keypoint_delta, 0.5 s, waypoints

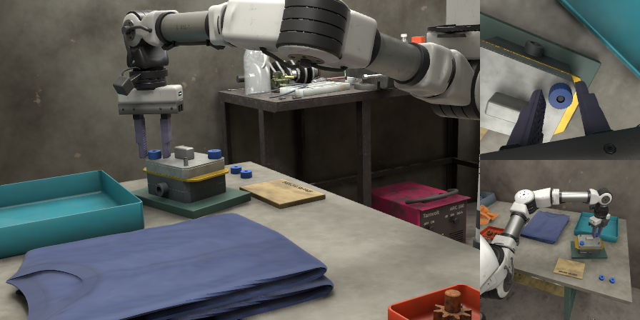R -172 229 1137, -1 100 0, -98 -1 18, 34. Base. Camera 328, -1 22 98, 100 6 0

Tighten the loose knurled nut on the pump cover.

R499500500467499506534500493 B500499500
